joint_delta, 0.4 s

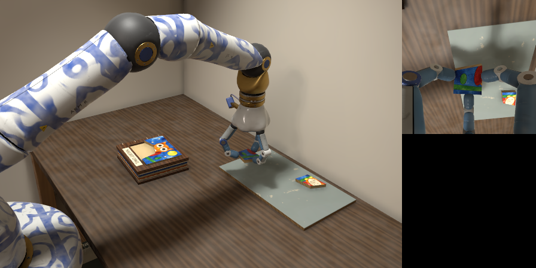R joints 4 54 14 60 -12 65 44, 671 30 66, 3 0 -100, 82 -57 2, 44, tips 0 -32 133, 26 15 132, -25 14 132. Torso joints 533. Base. Camera 67 -632 596, 50 73 -46, 83 -56 1

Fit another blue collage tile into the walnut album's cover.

R397386442662542445817485t500505498i496494497m503498499 B500500500
